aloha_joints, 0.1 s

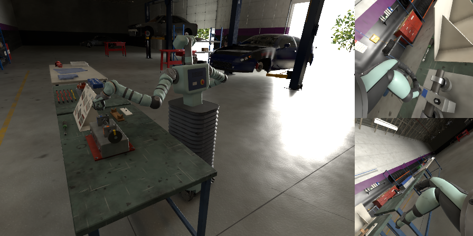R joints -6 73 -23 111 23 35 97, 402 -275 149, 21 98 -5, 98 -20 9, 81, tips 13 -10 103, 18 89 104, 3 90 105. L joints -33 49 73 91 87 -88 24, 135 766 200, 5 6 -100, -67 -74 -8, 0, tips 15 -29 90, 16 -45 91, 6 -38 53. Torso joints 227. Base. Camera -1099 1230 666, 66 -64 -38, -69 -72 2
[-0.577, 0.853, 1.282, 1.589, 1.520, -1.532, 0.417, 0.00, 0.015, -0.029, 0.090, 0.016, -0.045, 0.091, 0.006, -0.038, 0.053, -0.112, 1.278, -0.406, 1.945, 0.409, 0.612, 1.701, 1.00, 0.013, -0.010, 0.103, 0.018, 0.089, 0.104, 0.003, 0.090, 0.105, 0.227, 0.000, 0.000, 0.000]

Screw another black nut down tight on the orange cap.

[-0.584, 0.892, 1.251, 1.516, 1.470, -1.553, 0.534, 0.00, 0.016, -0.034, 0.088, 0.017, -0.041, 0.089, 0.006, -0.038, 0.053, -0.113, 1.279, -0.405, 1.946, 0.410, 0.612, 1.701, 1.00, 0.013, -0.010, 0.103, 0.018, 0.089, 0.104, 0.003, 0.090, 0.105, 0.227, 0.000, 0.000, 0.000]
